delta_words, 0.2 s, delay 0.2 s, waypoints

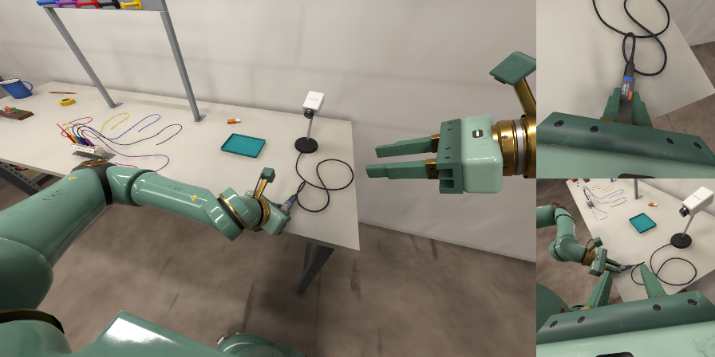R 188 201 225, -66 57 48, 58 -1 81, 50. L 38 422 267, 49 72 48, 71 -1 -71, 20. Camera 1260, 0 74 68, 100 0 0

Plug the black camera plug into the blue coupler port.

R left 1 down 1 tipleft 1 L up 29 away 11 tipaway 0 close 20
